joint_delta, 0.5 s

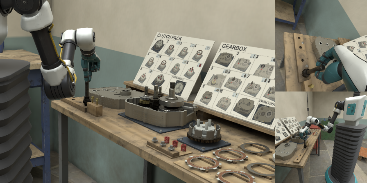R joints 15 12 109 10 -86 5, 497 -288 148, 0 -1 -100, 100 -3 0, 11, tips 15 30 125, 24 57 126, 7 55 126, -10 40 66, -22 39 60. Torso joints 453. Base. Camera -1330 -588 534, 97 4 -23, 5 -100 3

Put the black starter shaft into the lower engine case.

R500500500500500500489t501512497i499493498m499497498r500500495l501500497 B500500500
